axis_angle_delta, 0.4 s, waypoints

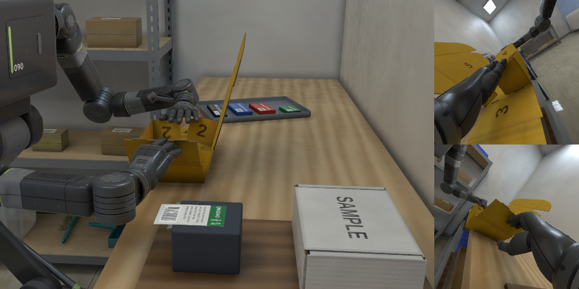R 499 -204 889, 1 77 -64, 1 64 77, 55, tips 21 33 125, 21 102 125, 4 102 125, -12 103 122, -28 101 104. L 403 184 835, 14 -59 -79, -24 76 -61, 30, tips 56 -104 74, 27 -144 97, 4 -153 102, -18 -145 97, -40 -123 85. Base. Camera 890 -1153 1302, -25 91 -32, 96 27 1

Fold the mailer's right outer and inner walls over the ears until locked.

right position: -1.0 6.6 2.2; rotation: 0.60 -0.03 0.80 5.5; gripper: 5.5; thumb: 0.0 0.0 0.1; index: 0.0 0.1 0.0; middle: 0.0 0.0 0.0; ring: 0.0 0.0 0.0; little: 0.0 0.0 0.0
left position: 0.0 0.0 -0.6; rotation: 0.20 0.98 0.08 1.3; gripper: 3.0; thumb: -0.3 0.0 0.2; index: 0.0 0.0 0.0; middle: 0.0 0.0 0.0; ring: 0.0 0.0 0.0; little: -0.2 0.2 0.3
base: 0.0 0.0 0.0
